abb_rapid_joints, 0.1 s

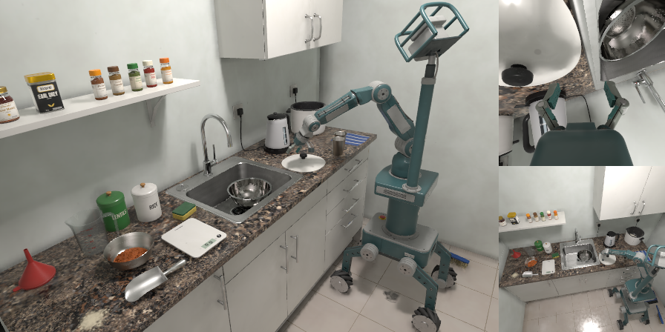R joints -47 28 89 -26 39 77, 489 424 1013, 50 14 -86, 17 95 25, 64. Base. Camera -421 1785 1704, 61 -67 -42, -76 -64 -7
MoveAbsJ [-47.0,27.7,88.9,-25.7,38.9,77.1], vmax, fine, tool0;
g_MoveTo 64.0;
Set_base [0.0,0.0,0.0];

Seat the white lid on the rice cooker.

MoveAbsJ [-46.1,22.6,97.1,-31.1,34.9,73.5], vmax, fine, tool0;
